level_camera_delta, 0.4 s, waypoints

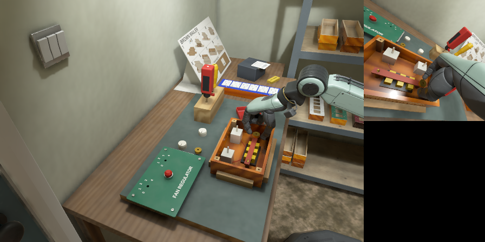R 229 567 671, 0 100 0, -76 0 64, 17, tips 18 31 149, 20 81 149, 9 53 79, -13 49 72. Base. Camera 649, -3 60 80, 100 6 0

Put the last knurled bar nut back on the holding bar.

R500491500500500500499t501500500i500500501m499498509r500499506 B500500500
